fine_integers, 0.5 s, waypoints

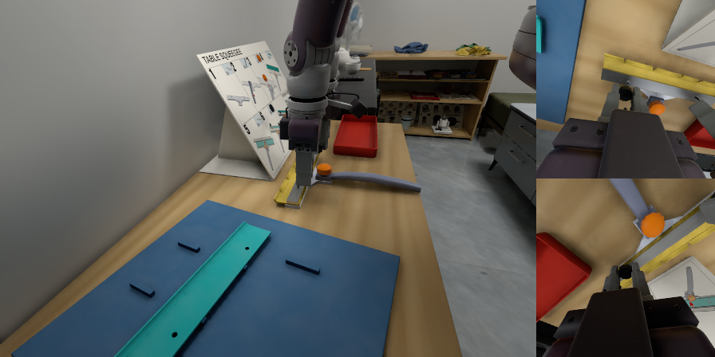R 443 -189 50, 0 0 -100, 38 92 0, 24. L 421 -38 49, 1 -1 -100, 22 -98 1, 24. Base. Camera 261 425 314, 40 -78 -48, -90 -44 -4
44271,-18854,5018,-6092,-30790,30,2380,42114,-3771,4904,31143,3495,101,2356,0,0,0

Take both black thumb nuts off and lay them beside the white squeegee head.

39437,-19763,3216,-15633,-27173,134,1795,37226,-4226,2921,30688,-6691,113,1872,4,2,3
